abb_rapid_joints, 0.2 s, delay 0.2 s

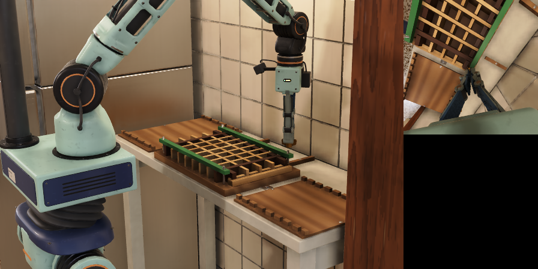R joints 30 37 30 95 -22 55 -125, 546 -74 103, -1 0 -100, 72 69 -1, 3. Torso joints 424. Base. Camera -465 -1295 590, 50 81 -29, 85 -53 -3
MoveAbsJ [29.8,37.1,30.2,94.8,-22.2,54.6,-125.0], vmax, fine, tool0;
g_MoveTo 3.2;
Set_torso [424.3];
Set_base [0.0,0.0,0.0];

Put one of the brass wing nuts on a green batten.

MoveAbsJ [29.4,37.7,29.8,95.4,-22.6,53.4,-124.4], vmax, fine, tool0;
g_MoveTo 0.0;
